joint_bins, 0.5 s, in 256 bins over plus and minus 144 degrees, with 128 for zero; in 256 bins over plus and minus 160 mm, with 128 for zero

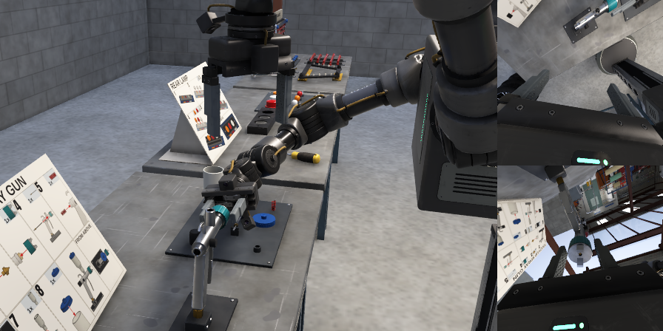R joints 62 11 -91 84 0 19 -109, 500 190 156, -4 100 0, -98 -4 17, 52. L joints 162 41 -136 115 -80 48 106, 400 361 408, 0 0 -100, -65 -76 0, 110. Torso joints 739. Base. Camera 222 1080 624, 22 -91 -36, -97 -25 2

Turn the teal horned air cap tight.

133 127 119 128 138 127 93 27 128 128 128 128 128 128 128 255 129 128 128 128
